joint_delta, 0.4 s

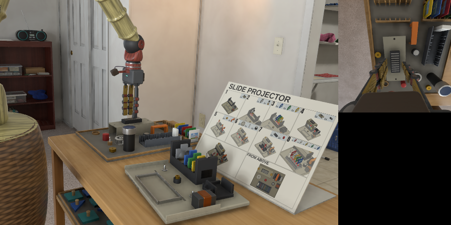R joints -14 25 34 78 1 44 19, 631 156 97, -2 0 -100, -10 -99 0, 46. Torso joints 273. Base. Camera -126 -936 435, 64 73 -24, 76 -65 5

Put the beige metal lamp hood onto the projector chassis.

R500508511502497470501500 B500500500
